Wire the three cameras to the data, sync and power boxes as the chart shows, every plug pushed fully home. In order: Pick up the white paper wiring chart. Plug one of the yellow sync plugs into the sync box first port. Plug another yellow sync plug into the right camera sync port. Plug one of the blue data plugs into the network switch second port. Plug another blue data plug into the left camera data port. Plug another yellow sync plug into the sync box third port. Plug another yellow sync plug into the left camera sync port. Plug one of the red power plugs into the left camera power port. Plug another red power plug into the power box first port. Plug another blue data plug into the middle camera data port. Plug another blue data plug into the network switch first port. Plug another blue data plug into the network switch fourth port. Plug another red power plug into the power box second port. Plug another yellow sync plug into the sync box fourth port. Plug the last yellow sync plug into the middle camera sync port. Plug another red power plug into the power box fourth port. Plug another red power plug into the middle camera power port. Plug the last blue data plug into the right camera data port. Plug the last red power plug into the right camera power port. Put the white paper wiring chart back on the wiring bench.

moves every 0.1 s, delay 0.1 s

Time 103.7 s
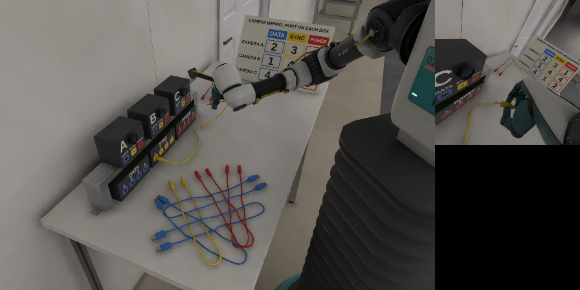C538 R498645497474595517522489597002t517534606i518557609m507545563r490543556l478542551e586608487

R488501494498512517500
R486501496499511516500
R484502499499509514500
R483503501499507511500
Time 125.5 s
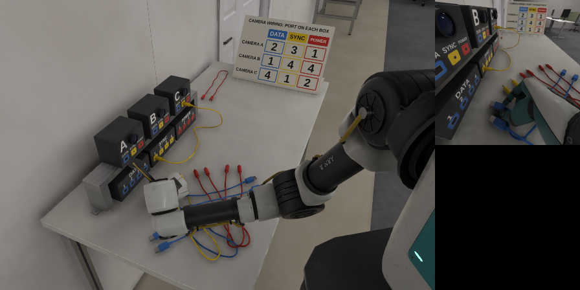C538 R460674419456584532559500581004t515532625i518557626m506545563r490543556l478542551e549626373

Rt500497500i499503500
Rt500495500i499504500
Rt500493500i498509499m500500502r500500503l500498504
Rt500497499i498507499m500499507r500499504l500499503
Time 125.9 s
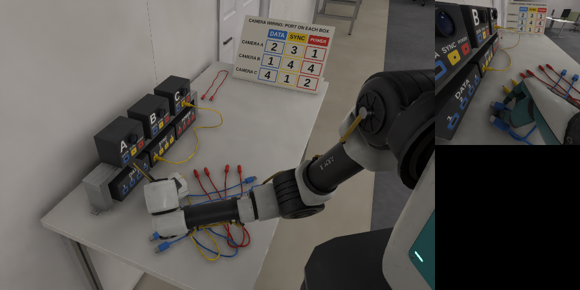C538 R460674419456584532559500581014t515526625i516564626m506545564r490542558l478541553e549626373

Rt501501499i499504499m500499505r500498507l501498505
Rr500500504
Rt500502500i500499500m500499504r500500504l500500502
Rr500500502l500500502
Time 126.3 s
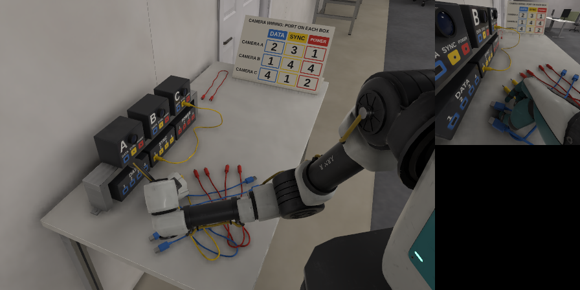C538 R460674419456584532559500581012t515528624i515566625m506543569r490541563l479539556e549626373

Rr500499503l500499502
Rm500500502r500500502l501499503
Rm500501502r500500502
hold
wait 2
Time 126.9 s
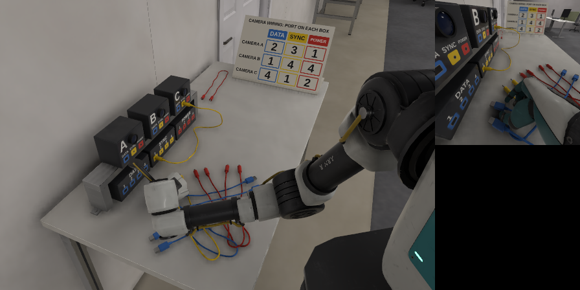C538 R460674419456584532559500581012t515528624i515566625m507543574r490541566l479539560e549626373

hold
R502499499
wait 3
R499500501
R497501503500499500500
R497501503
hold
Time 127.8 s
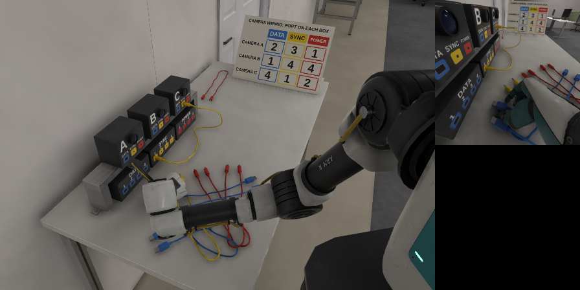C538 R459674420455584531558500582011t515528624i515566625m507543574r490541566l479539560e548626373

hold
Rt500504500i500495500
hold
Rt500504500i500495500
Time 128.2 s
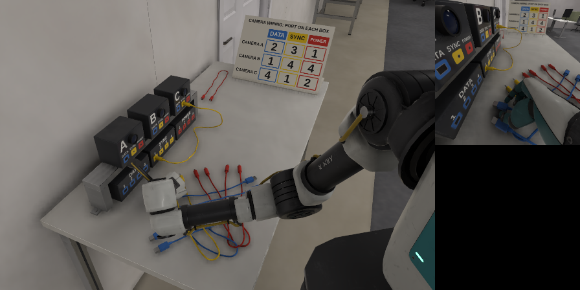C538 R459674420455584531558500582007t516531624i515562625m507543574r490541566l479539560e547626373

Rt500504500i501495500
Rt499504500i500495500
Rt499502500i500499500
Rt500507498i501493498m500500499r500500499l500500499
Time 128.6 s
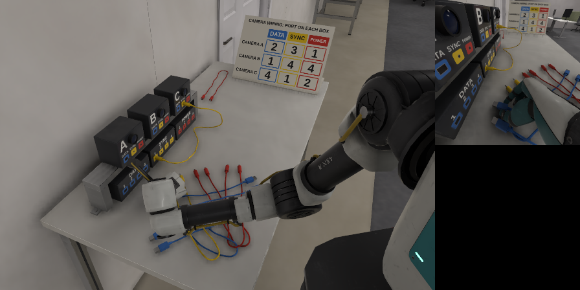C538 R459674420455584531558500582005t516532625i516559626m507543574r490541566l479539560e547626373

Rt501515495i503486494m500500497r500500497l500500498
Rt501520492i503480491l501500497
Ri503481492m500500497r500500497
Rt501520493m500500497r500500497l501501497
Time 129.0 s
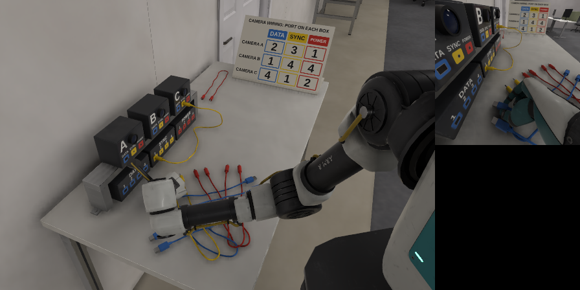C538 R459675420455584531558500582002t516533624i516558625m507544571r490541563l480539557e547626373

Rm500500497
Rt501518494i503483494m500500497r500500497l500500498
Rt501520493i504481493m500500497r500500497l500500498
Rm500500497l500500498
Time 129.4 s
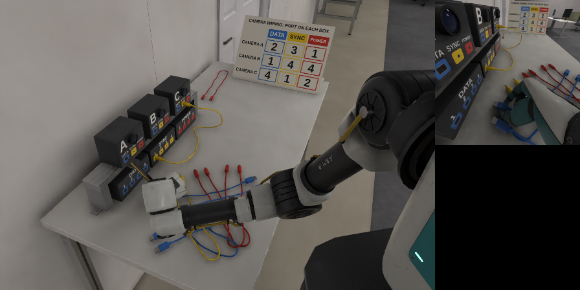C538 R459675420455584531558500582002t516534624i517558626m507544567r491540560l479539554e547626373

Rt501517494i502483493m500500497r500501497l500501498
Rt501518494i499481492m500500497
Rt502519493i499480491m500501498l500501499
Rr499501499l500501499
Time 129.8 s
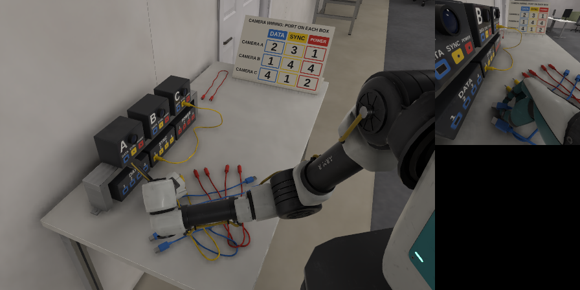C538 R459675420455584531558500582003t516534624i517558626m507544563r491541557l479540552e548626373

Ri502481492m500501499r499501499
hold
Rt502517494i502484493r500501499l500501499
R502497500t502518494i499481492
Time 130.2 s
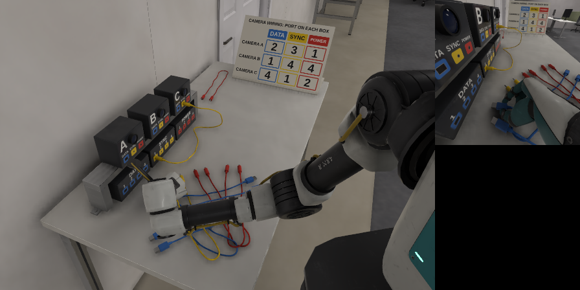C538 R459675420456584531558500582003t516534624i519558626m507545563r490542556l478542551e548626373

R502494500t502519493i499480491
R502486500t503517494i501483493
R502478500t502511497i501490496
R504469498502499501500t502509498i501492498
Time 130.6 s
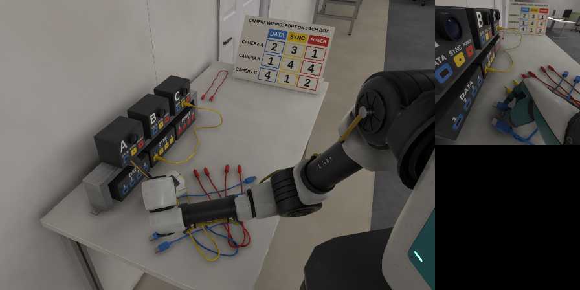C538 R459670420456584531558500582003t517534624i516558625m507545563r490543556l478542550e548625375

R507465496503496500500i501491497
R508478494502491501500
R507502493499486502500t501511497i502488496
R498517497498487501500t500513496i502487496
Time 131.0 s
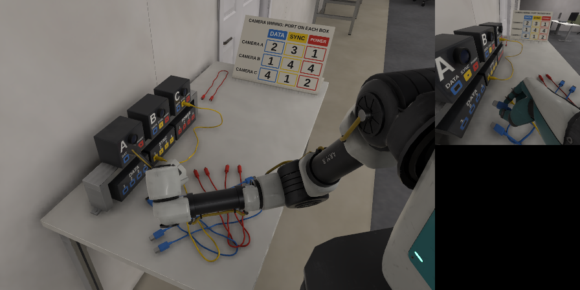C538 R461664418450583526546500589004t517533625i516558626m507545563r490543556l478542550e555624380

R484516505499492499500t500509497i501491497
R476510510500496499500
R477507510t501511497i502489496
R486504506t501513496i502487495
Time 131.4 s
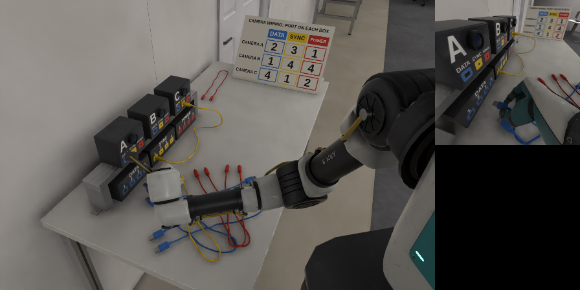C538 R452669421450584523541500591004t517533624i516558626m507545563r490543556l478542550e549624378

R495501502t501515495i503485494
R502499500t500509497i501491497
hold
hold
